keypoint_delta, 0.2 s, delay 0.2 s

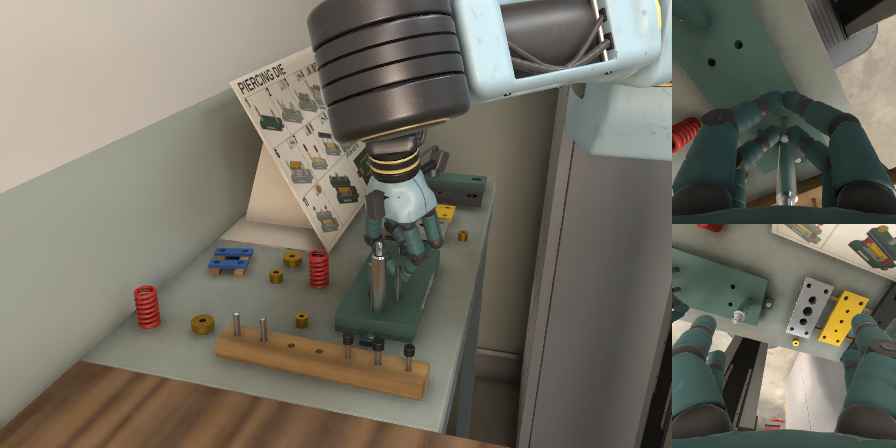R 88 257 934, 0 100 0, -2 0 100, 112, tips 19 -66 131, 19 66 131, -19 66 131, -19 -66 131. L 91 380 744, 16 98 15, 68 0 -73, 0, tips 19 5 131, 19 -8 130, -19 -10 131, -19 10 131. Base. Camera 1273, 0 40 92, 100 1 0

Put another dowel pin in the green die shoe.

R500500500t500500500i500500500r500500500 L500494500503500496497500503t500498499i500503499m500505498r500494498 B500500500
